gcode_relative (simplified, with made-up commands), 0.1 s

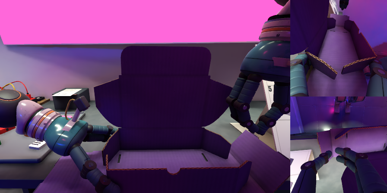R 444 -199 114, 0 13 -99, -2 99 13, 9, tips 0 -26 149, 12 0 142, -12 1 142. L 447 50 35, -2 -89 -46, -100 -2 8, 126, tips 0 80 142, 12 -72 146, -12 -70 145. Base. Head 0 17. Camera 201 -1 245, 96 0 -30, 0 -100 0

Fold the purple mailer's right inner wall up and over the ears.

T1 G91 G1 X-5.4 Y-10.4 Z7.1 A7.6 B0.4 C0.0 S38.5
T1 M100 (index) 0.0 5.0 0.9
T1 M100 (middle) 0.0 4.8 0.9
T2 G91 G1 X0.0 Y0.0 Z0.0 A0.0 B0.0 C0.0 S119.4
